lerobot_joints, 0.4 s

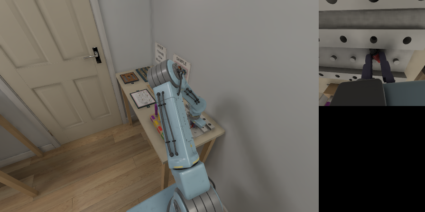R joints 5 49 -46 117 57 39 -29, 432 -300 0, 9 -11 -99, -98 -21 -7, 16. Torso joints 491. Camera 15 147 663, 67 -34 -66, -45 -89 0
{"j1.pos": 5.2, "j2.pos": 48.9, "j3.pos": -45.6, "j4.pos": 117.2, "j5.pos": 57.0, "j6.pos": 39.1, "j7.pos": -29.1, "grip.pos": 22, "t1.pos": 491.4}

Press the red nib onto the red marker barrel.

{"j1.pos": 4.0, "j2.pos": 47.3, "j3.pos": -46.7, "j4.pos": 116.6, "j5.pos": 53.4, "j6.pos": 40.4, "j7.pos": -28.5, "grip.pos": 8, "t1.pos": 491.7}
